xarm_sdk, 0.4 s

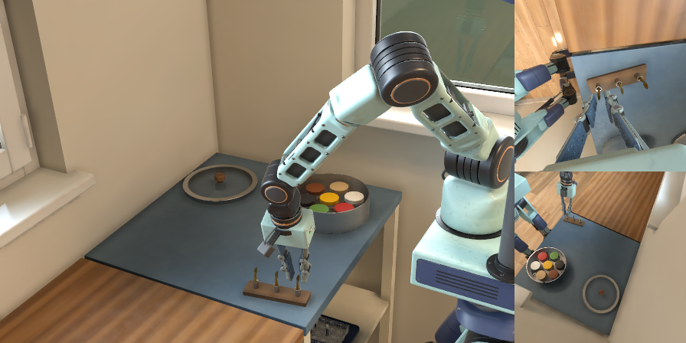R 353 169 76, 5 -28 -96, 98 19 -1, 20. Base. Camera -254 1245 990, 48 -74 -47, -85 -52 -5
arm.set_servo_cartesian([353.5, 168.9, 75.8, -179.4, 16.5, 101.3])
arm.set_gripper_position(123)
base.move(0.0, 0.0, 0.0)

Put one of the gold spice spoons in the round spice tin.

arm.set_servo_cartesian([353.5, 168.8, 73.7, -179.5, 16.4, 101.3])
